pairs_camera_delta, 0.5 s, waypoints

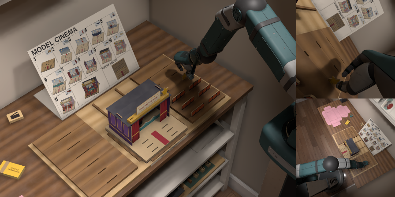R 147 -114 1898, 14 49 86, -72 -55 43, 6, tips 15 32 124, 15 62 125, 7 43 74. Base. Camera 1380, 0 -69 -73

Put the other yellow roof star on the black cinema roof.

position x=+0 y=+15 z=+16 rotation rx=+0.1 ry=-0.2 rz=+0.4 grip=-6 thumb thumb_x=+0 thumb_y=+9 thumb_z=+0 index index_x=+0 index_y=-8 index_z=+0 middle middle_x=+0 middle_y=+0 middle_z=+0 | base forward=+0 left=+0 turn_left=+0.0
